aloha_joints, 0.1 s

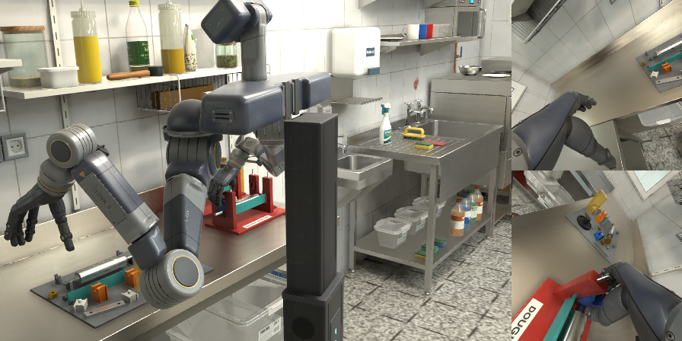R joints 66 58 -40 34 70 -98 -122, 438 -538 120, 16 -2 -99, 25 97 2, 40, tips 15 19 125, 21 74 126, 4 75 126, -12 79 122, -28 82 109. L joints 107 57 -41 115 80 -108 -11, 282 458 363, 0 0 -100, -100 0 0, 96, tips 15 12 123, 21 -106 124, 4 -106 125, -13 -107 122, -28 -104 102. Torso joints 784. Base. Camera -541 1184 768, 42 -87 -26, -90 -43 -3
[1.861, 1.001, -0.715, 2.015, 1.389, -1.880, -0.185, 1.00, 0.015, 0.012, 0.123, 0.021, -0.106, 0.124, 0.004, -0.106, 0.125, -0.013, -0.107, 0.122, -0.028, -0.104, 0.102, 1.152, 1.021, -0.695, 0.588, 1.229, -1.718, -2.136, 0.42, 0.015, 0.019, 0.125, 0.021, 0.074, 0.126, 0.004, 0.075, 0.126, -0.012, 0.079, 0.122, -0.028, 0.082, 0.109, 0.784, 0.000, 0.000, 0.000]

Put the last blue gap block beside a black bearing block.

[1.861, 1.001, -0.715, 2.014, 1.389, -1.880, -0.185, 1.00, 0.015, 0.012, 0.123, 0.021, -0.106, 0.124, 0.004, -0.106, 0.125, -0.013, -0.107, 0.122, -0.028, -0.104, 0.102, 1.152, 1.021, -0.695, 0.589, 1.229, -1.718, -2.136, 0.41, 0.015, 0.020, 0.125, 0.021, 0.074, 0.125, 0.004, 0.074, 0.126, -0.012, 0.074, 0.122, -0.028, 0.076, 0.109, 0.784, 0.000, 0.000, 0.000]
